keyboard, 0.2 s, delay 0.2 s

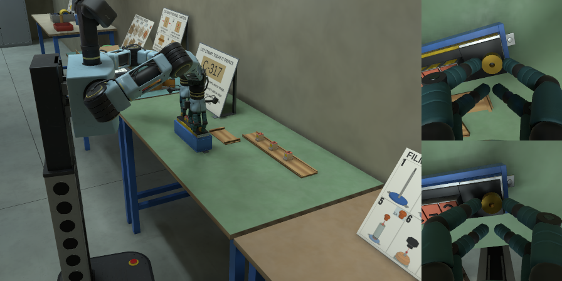R -56 723 1668, -1 100 0, 33 0 -94, 23, tips 19 -19 131, 19 20 131, -19 11 129, -19 -12 129. L -107 724 1847, 0 100 0, -21 0 98, 23, tips 18 20 131, 19 -20 131, -19 -10 128, -19 9 128. Base. Camera 826, 0 42 91, 100 0 0

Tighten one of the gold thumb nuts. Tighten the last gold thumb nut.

R> d7 f1 s4 q23 z6 index 0 -1 0 middle 0 4 1 ring 0 -4 1 L> a6 w4 q23 z7 thumb 0 -2 0 index 0 3 0 middle 0 -2 0 ring 0 3 0
